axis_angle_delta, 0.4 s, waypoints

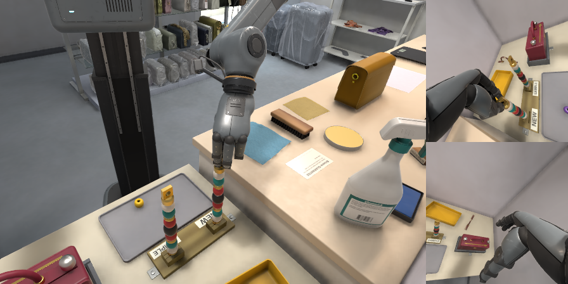R 549 -130 551, 0 0 -100, 100 0 0, 96, tips 17 -13 122, 29 106 123, 6 107 125, -18 107 121. L 581 231 243, -1 0 -100, -93 37 1, 3, tips 17 -35 123, 24 -56 125, 6 -53 123, -13 -41 61. Base. Camera 977 97 606, -76 22 -61, 24 97 4

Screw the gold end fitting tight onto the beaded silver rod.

right position: 0.0 0.0 0.0
left position: 0.1 0.0 0.1; rotation: -0.01 0.00 -1.00 27.9; gripper: 0.0; thumb: 0.0 -0.1 0.0; index: 0.0 0.4 -0.1; middle: 0.0 -0.1 0.1; ring: 0.0 0.0 0.1
base: 0.1 0.0 0.0
